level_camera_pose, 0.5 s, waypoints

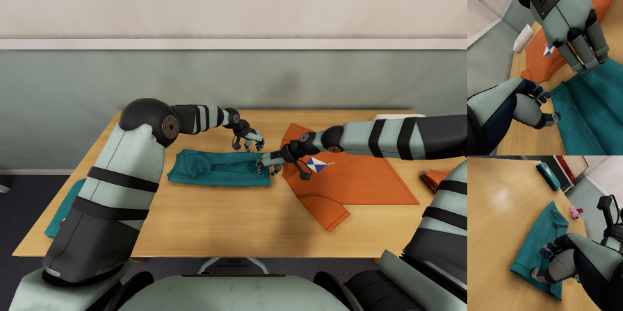R 129 517 317, 0 100 1, -98 0 20, 32, tips 13 17 104, 17 61 106, 4 61 105, -10 62 102. L 84 513 430, 1 100 -1, -97 0 -24, 32, tips 13 -17 104, 18 -62 105, 3 -61 105, -11 -62 102. Base. Head 0 52. Camera 583, 0 79 61, 100 0 0
R532629329500600501402500520032t500500500i500500500m500500500r500500500 L521628358501600499403500476032t500500500i500500500m500500500r500500500 B500500500 E500500

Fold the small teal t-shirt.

R532636329499600501400499500032t500500501 L533636359501600500400501496031
